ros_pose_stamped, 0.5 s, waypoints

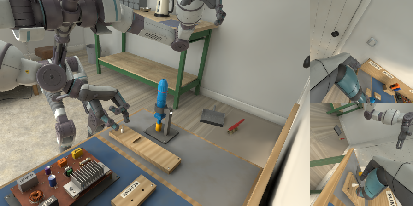R 700 -75 56, 68 23 -70, -15 97 17, 13, tips 22 35 154, 23 82 155, 8 54 93. L 666 301 401, 36 -84 -40, -83 -48 27, 119, tips 21 14 152, 30 -130 154, 6 -130 154. Camera 1217 -395 488, -64 58 -50, 64 77 8
right_pose: {position: {x: 0.6997, y: -0.0755, z: 0.0560}, orientation: {x: -0.035, y: 0.920, z: 0.109, w: 0.375}}
right_gripper: {position: 0.0126}
right_thumb: {thumb_x: 0.0216, thumb_y: 0.0350, thumb_z: 0.1536}
right_index: {index_x: 0.0229, index_y: 0.0816, index_z: 0.1551}
right_middle: {middle_x: 0.0084, middle_y: 0.0544, middle_z: 0.0931}
left_pose: {position: {x: 0.6664, y: 0.3005, z: 0.4014}, orientation: {x: 0.759, y: -0.353, z: 0.405, w: 0.366}}
left_gripper: {position: 0.1190}
left_thumb: {thumb_x: 0.0214, thumb_y: 0.0135, thumb_z: 0.1519}
left_index: {index_x: 0.0299, index_y: -0.1296, index_z: 0.1536}
left_middle: {middle_x: 0.0058, middle_y: -0.1301, middle_z: 0.1545}

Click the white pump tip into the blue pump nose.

right_pose: {position: {x: 0.7051, y: -0.0743, z: 0.0450}, orientation: {x: -0.034, y: 0.920, z: 0.109, w: 0.375}}
right_gripper: {position: 0.0000}
right_thumb: {thumb_x: 0.0228, thumb_y: 0.0527, thumb_z: 0.1493}
right_index: {index_x: 0.0262, index_y: 0.0637, index_z: 0.1505}
right_middle: {middle_x: 0.0084, middle_y: 0.0544, middle_z: 0.0900}
left_pose: {position: {x: 0.6669, y: 0.3005, z: 0.4011}, orientation: {x: 0.759, y: -0.353, z: 0.405, w: 0.366}}
